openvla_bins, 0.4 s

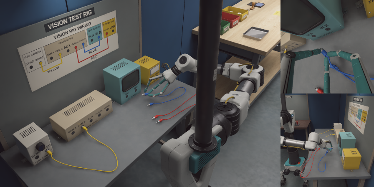R 52 -1 1569, -70 60 39, 71 53 47, 15, tips 0 -26 200, 7 2 198, -8 3 199. Base. Camera 1010, -2 -80 -60

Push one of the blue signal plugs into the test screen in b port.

127 128 123 128 191 176 25 128 128 128 128 128 128 128 128 128 128 128 128
